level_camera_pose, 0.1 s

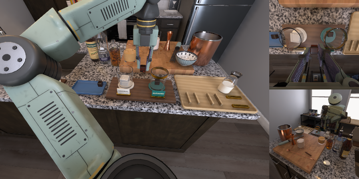R 38 256 414, -1 100 0, 100 1 -9, 25. Base. Head 5 45. Camera 427, 0 71 71, 100 0 0
R509564353499600500600501491025 B500500500 E500500

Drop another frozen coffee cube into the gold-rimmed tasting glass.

R523564354500600500600500491016
